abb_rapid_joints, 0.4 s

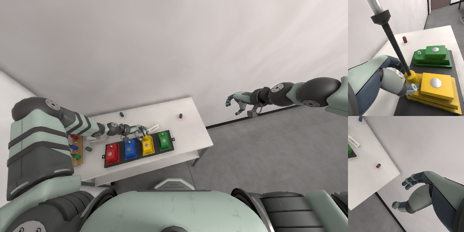R joints 169 48 6 126 24 -7 -53, 450 -271 1131, 0 1 -100, 91 42 0, 43, tips 13 11 104, 20 67 106, 6 67 105, -8 34 55. L joints 102 36 6 98 -33 -10 -54, 427 184 873, -28 -41 -87, -82 57 0, 35, tips 13 -16 104, 20 -63 105, 5 -63 105, -9 -34 54. Torso joints 834. Base. Head 0 56. Camera 126 -1 1554, 56 0 -83, 0 -100 0
T_ROB_R: MoveAbsJ [168.8,47.9,5.7,126.3,23.6,-7.3,-53.3], vmax, fine, tool0;
T_ROB_R: g_MoveTo 43.4;
T_ROB_R: Set_thumb [12.9,11.0,104.3];
T_ROB_R: Set_index [20.0,67.2,105.6];
T_ROB_R: Set_middle [5.6,66.9,105.1];
T_ROB_R: Set_ring [-8.1,33.5,55.5];
T_ROB_L: MoveAbsJ [101.7,35.6,6.1,98.0,-32.7,-9.9,-53.8], vmax, fine, tool0;
T_ROB_L: g_MoveTo 34.6;
T_ROB_L: Set_thumb [13.5,-15.6,104.5];
T_ROB_L: Set_index [20.0,-62.7,105.2];
T_ROB_L: Set_middle [5.1,-62.9,105.0];
T_ROB_L: Set_ring [-8.6,-33.8,54.1];
Set_torso [833.5];
Set_base [0.0,0.0,0.0];
Set_head [-0.1,56.0];

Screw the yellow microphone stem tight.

T_ROB_R: MoveAbsJ [168.6,48.0,5.7,126.2,23.5,-7.2,-53.4], vmax, fine, tool0;
T_ROB_R: g_MoveTo 43.7;
T_ROB_R: Set_thumb [13.1,10.9,104.2];
T_ROB_R: Set_index [20.1,67.4,105.6];
T_ROB_R: Set_middle [5.5,66.9,105.1];
T_ROB_R: Set_ring [-8.1,33.5,55.6];
T_ROB_L: MoveAbsJ [100.2,43.4,11.3,115.3,-29.7,26.5,-44.9], vmax, fine, tool0;
T_ROB_L: g_MoveTo 34.3;
T_ROB_L: Set_thumb [13.0,-15.7,104.4];
T_ROB_L: Set_index [20.0,-62.8,105.3];
T_ROB_L: Set_middle [5.2,-62.6,104.9];
T_ROB_L: Set_ring [-8.6,-33.9,55.3];
Set_base [0.1,0.1,0.0];
